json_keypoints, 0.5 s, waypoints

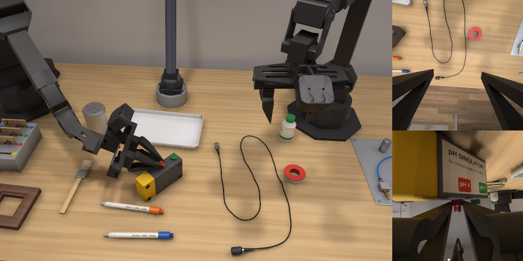R 351 16 81, 3 91 -42, -100 3 -1, 15. L 378 278 254, 1 2 -100, -4 100 2, 66. Camera 870 134 662, -74 -5 -67, -7 100 1
{"right": {"points": [347.7, -93.1, 131.8, 368.7, 15.0, 81.2, 333.8, 16.1, 81.0]}, "left": {"points": [376.3, 275.3, 374.2, 376.2, 321.0, 255.2, 379.3, 235.1, 253.3]}}

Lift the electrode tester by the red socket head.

{"right": {"points": [347.7, -93.4, 130.1, 388.4, 14.5, 80.0, 313.5, 16.6, 79.7]}, "left": {"points": [384.9, 272.0, 362.9, 379.8, 303.6, 243.2, 388.8, 242.6, 242.6]}}
